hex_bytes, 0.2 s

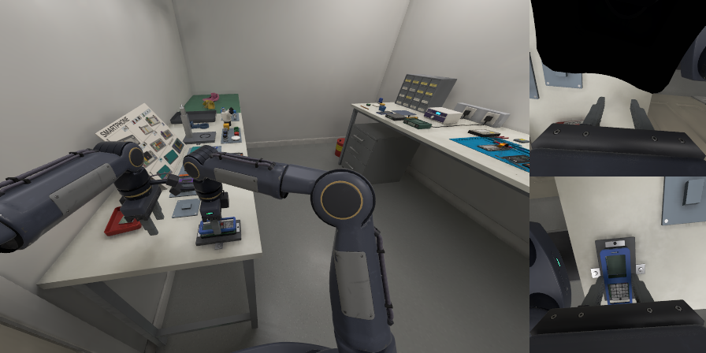R -148 446 364, 0 100 0, -15 0 99, 47. L -318 416 340, 0 100 0, 15 0 -99, 46. Base. Camera 497, 0 59 81, 100 0 0

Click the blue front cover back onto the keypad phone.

80880686F800800800AA580080080080080080094F800800800
